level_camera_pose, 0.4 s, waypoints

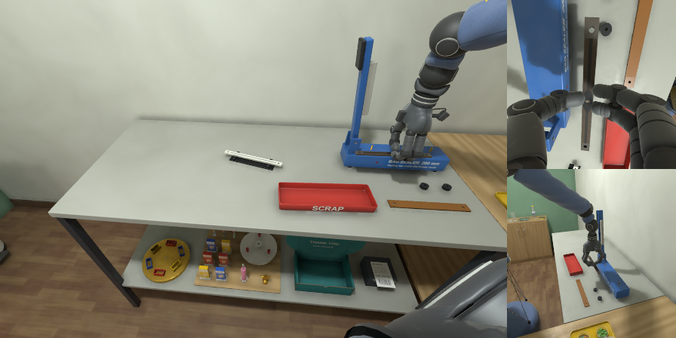R 465 470 617, 0 100 1, -9 1 -100, 10, tips 0 -22 160, 15 11 160, -15 10 161. Camera 590, 0 65 76, 100 0 0
R616617404500600501491501400010t500500500i500500500m500500500

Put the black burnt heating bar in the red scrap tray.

R579618388500600500495500400000t500508496i500495497m500494497
